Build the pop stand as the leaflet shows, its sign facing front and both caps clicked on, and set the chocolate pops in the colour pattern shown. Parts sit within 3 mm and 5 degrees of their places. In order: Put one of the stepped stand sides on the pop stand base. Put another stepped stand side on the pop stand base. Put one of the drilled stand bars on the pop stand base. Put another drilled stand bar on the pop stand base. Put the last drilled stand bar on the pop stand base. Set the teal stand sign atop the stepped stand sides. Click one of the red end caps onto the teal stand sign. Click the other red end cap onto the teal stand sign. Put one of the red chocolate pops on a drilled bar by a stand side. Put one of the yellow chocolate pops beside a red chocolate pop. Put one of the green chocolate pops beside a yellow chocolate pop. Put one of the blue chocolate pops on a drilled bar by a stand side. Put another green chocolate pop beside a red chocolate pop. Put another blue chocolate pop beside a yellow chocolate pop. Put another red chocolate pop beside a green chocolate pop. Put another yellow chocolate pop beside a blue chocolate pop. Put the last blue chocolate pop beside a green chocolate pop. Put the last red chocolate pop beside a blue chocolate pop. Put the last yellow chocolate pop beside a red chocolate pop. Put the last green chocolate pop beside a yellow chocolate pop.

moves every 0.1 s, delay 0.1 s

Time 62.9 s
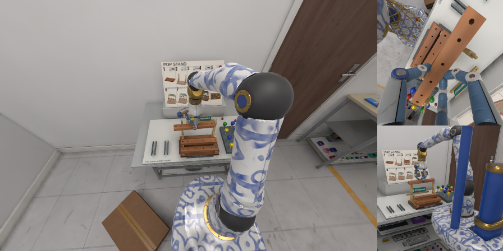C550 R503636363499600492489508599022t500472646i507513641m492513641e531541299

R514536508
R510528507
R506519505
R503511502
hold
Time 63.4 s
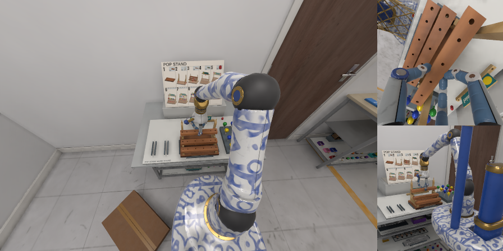C550 R510654367499600492492508599022t500472646i507513641m492513641e533546308

R501501500
hold
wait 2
R499500500
R499500499499501500500
R499502499498501500500
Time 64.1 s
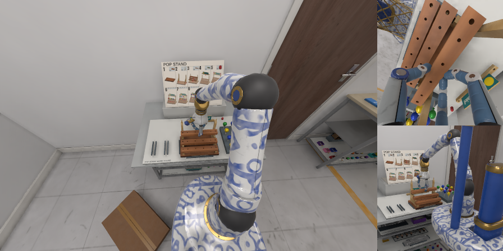C550 R510655367500600492492508599022t500472646i507513641m492513641e533546309

R499504499
R500505500
R500505500
R500505500
R500506500
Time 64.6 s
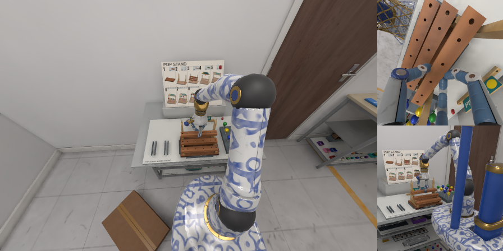C550 R510657367499600490493510599022t500472646i507513641m492513641e533548311

R500504500
R500502500
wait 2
Rt500518493i494493496m505493496
R500499500t500507497i505500501m494500501
Rt500494500i518507505m482507505
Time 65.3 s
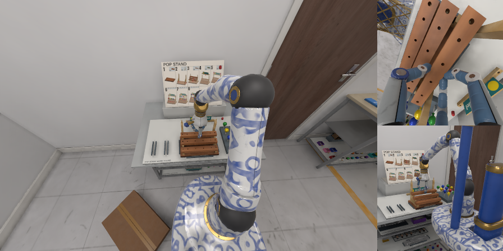C550 R510659367499600490493509599023t500472646i507513641m492513641e532548312

Rt500490500i523509505m477509505
R500498500t500489500i523509504m478508504
Rt500494501i514502502m487502502
R500496500i506498501m495499501
R500493501m499498500
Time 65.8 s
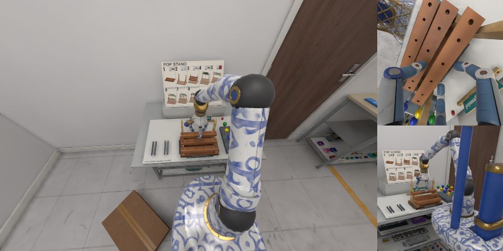C550 R510658367499600490493510599062t500461647i533521647m467521647e532548311

R501487504t500501500i499499500
R502482509501500500500m501499500
R504485521
R505492534502499500500
R507501544503499500500
